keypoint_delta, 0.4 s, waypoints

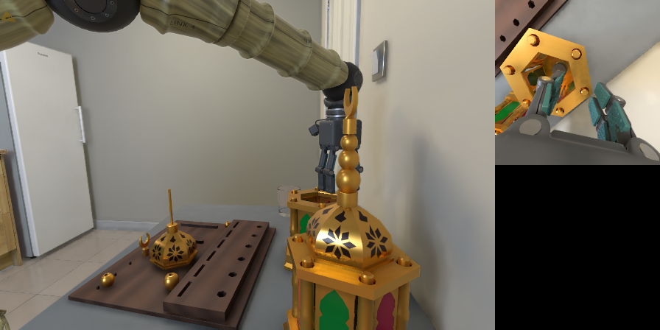R 212 146 601, 0 100 0, 94 0 33, 55. Base. Camera 334, 0 16 99, 100 3 0

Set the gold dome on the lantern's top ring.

R418453498513500505488500492 B500500500
